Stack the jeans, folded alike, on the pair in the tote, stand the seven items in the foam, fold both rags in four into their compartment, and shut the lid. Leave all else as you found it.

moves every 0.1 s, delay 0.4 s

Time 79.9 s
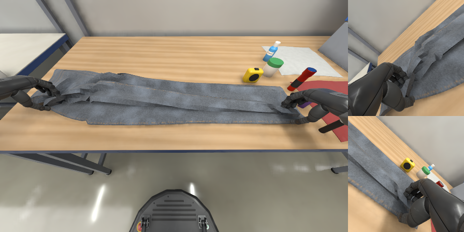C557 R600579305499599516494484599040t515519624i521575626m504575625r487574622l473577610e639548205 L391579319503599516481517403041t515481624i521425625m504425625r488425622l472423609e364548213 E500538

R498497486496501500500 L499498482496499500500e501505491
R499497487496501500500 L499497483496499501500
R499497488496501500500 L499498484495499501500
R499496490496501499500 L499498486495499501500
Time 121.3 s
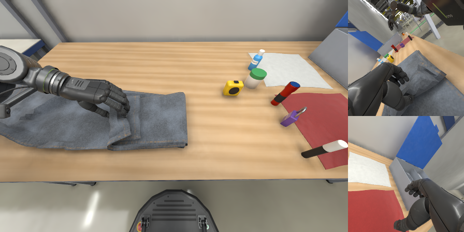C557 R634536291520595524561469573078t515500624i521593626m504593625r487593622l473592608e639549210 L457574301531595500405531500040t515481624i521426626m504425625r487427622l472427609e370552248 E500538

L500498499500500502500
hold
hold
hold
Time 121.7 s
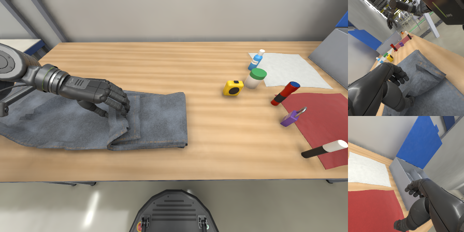C557 R634536291520595524561469573078t515500624i521593626m504593625r487593622l473592608e639549210 L457573301529596500404529500041t515481624i521425626m504425625r487425622l473423609e370552248 E500538

hold
L500494499501500502500
L501490500501500504500e502492506
L503484500500500508500
L504481500500500510500
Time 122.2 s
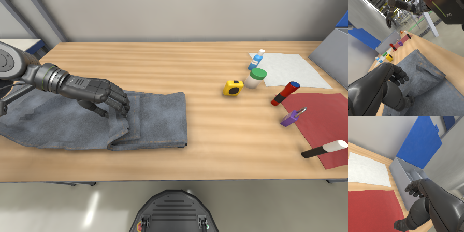C557 R634536291520595524561469573078t515500624i521593626m504593625r487593622l473592608e639549210 L457573301527596500404527500041t515481624i521425626m504425625r487425622l473423609e371552249 E500538

L506482501500500512500
L507486501500500514500
L508493501500500514500
L509497501501500514500
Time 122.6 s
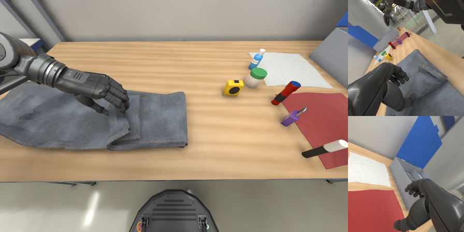C557 R634536291520595523561469573078t515500624i521593626m504593625r487593622l473592608e639548210 L457570301522598500402522500041t515481624i521425626m504425625r487425622l473423609e372549251 E500538

L511499501500500514500
L513499501500500514500
L514500501500500514500
L515500501501500514500
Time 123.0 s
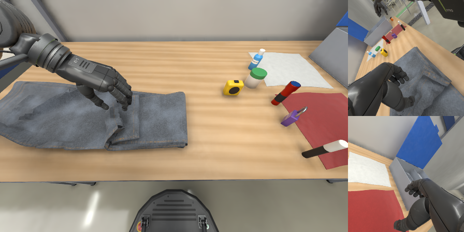C557 R634536291520595524561469573078t515500624i521593626m504593625r487593622l473592608e639548210 L460564302501600500400501500041t515481624i521425626m504425625r487425622l473423609e377544260 E500538

L516501501501500514500
L517501501500500514500e528481522
L517502500500500513500
L515501500500500511500
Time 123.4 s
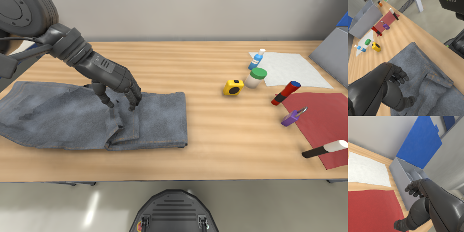C557 R634536291520595524561469573078t515500624i521593626m504593625r487593622l473592608e639548210 L464565303481598500402481500041t515481624i521425626m504425625r487425622l473423609e385538270 E500538

L512501500500500508500
L507501500500500505500
L503500499
hold
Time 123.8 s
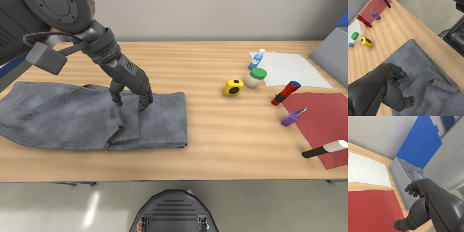C557 R634536291520595524561469573078t515500624i521593626m504593625r487593622l473592608e639548210 L471565303462593500407462500041t515481624i521425626m504425625r487425622l473423609e395532279 E500538

hold
L500501498
L500504497
L499507495
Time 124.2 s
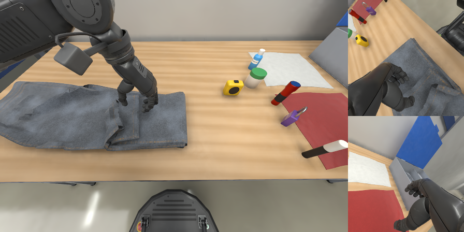C557 R633536291520595524561469573078t515500624i521593626m504593625r487593622l473592608e639548210 L473566304456590500410456500041t515481624i521425626m504425625r487425622l473423609e401529283 E500538

L499508494
L499510493
L499511493
L498512493
L498511494
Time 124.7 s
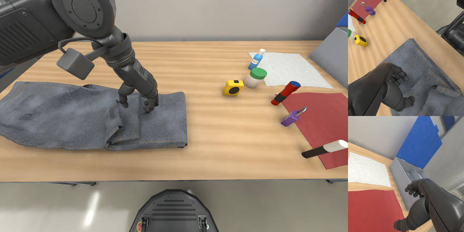C557 R633536291520595524561469573078t515500624i521593626m504593625r487593622l473592608e639548210 L473567303457590500410457500041t515481624i521425626m504425625r487425622l473423609e401530282 E500538

L497510495500501500500
L494509496
L491508497
L488505498
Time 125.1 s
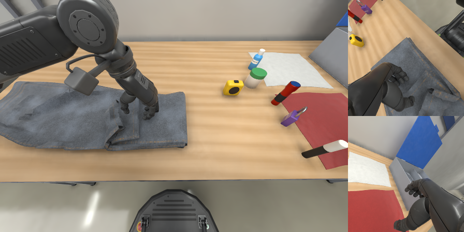C557 R633536291520595524561469573078t515500624i521593626m504593625r487593622l473592608e639548210 L473571301457590500410457500041t515481624i521425626m504425625r487425622l473423609e400532282 E500538

L486502498
L485500498
L485499498
L485499499i500501499
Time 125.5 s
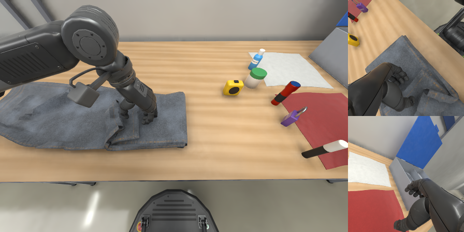C557 R633536291520595524561469573078t515500624i521593626m504593625r487593622l473592608e639548210 L472576299456590501410456501041t515481624i521425626m504425625r487425622l473423609e397535281 E500538

L485500500m501501500e491498491
L485500500e491498491
L485499499
L484500499
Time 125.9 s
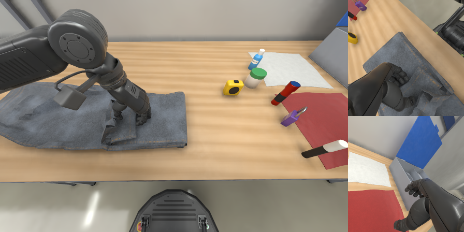C557 R633536291520595524561469573078t515500624i521593626m504593625r487593622l473592608e639548210 L466577299457590501410457501041t515481624i521425626m504425625r487425622l473423609e393536278 E500538

L484499500
L484499500i500500501
L485499499m499500500
L484499499
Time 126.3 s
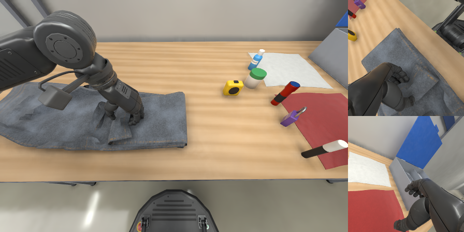C557 R633536291520595524561469573078t515500624i521593626m504593625r487593622l473592608e639549210 L460577299457590500410457501040t515481624i521426625m505426625r487425622l473423609e389536274 E500538

L484500499
L485500499500500499500
L485499499
L484499499500500498500
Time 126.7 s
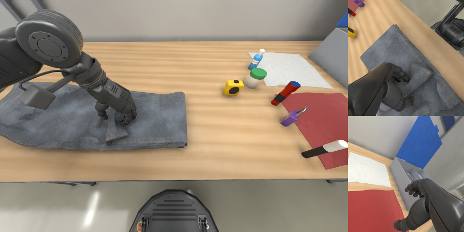C557 R633536291520595524561469573078t515500624i521593626m504593625r487593622l473592608e639549210 L454577299457590501410457501040t515481624i521426626m504426625r487425622l473423609e385537270 E500538

L484499500
L485499500500500498500
L485498499
L485498499500500498500i501500499
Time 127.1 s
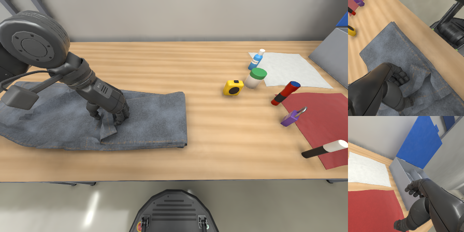C557 R634536291520595524561469573078t515500624i521593626m504593625r487593622l473592608e639549210 L449577299458591501409458501040t515481624i521426626m504426625r487425622l473423609e381539266 E500538

L485499499501500498500
L485499499500499498500
L485499499500500498500
L485498500500500498500i499500501
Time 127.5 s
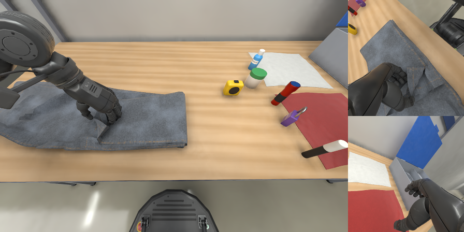C557 R634536291520595524561469573078t515500624i521593626m504593625r487593622l473592608e639549210 L443577299460592500408460501040t515481624i521426626m504426625r487425622l473423609e377540261 E500538

L484498500500500498500
L483498499500500498500
L483498499500500498500
L484498499500500497500e493499485
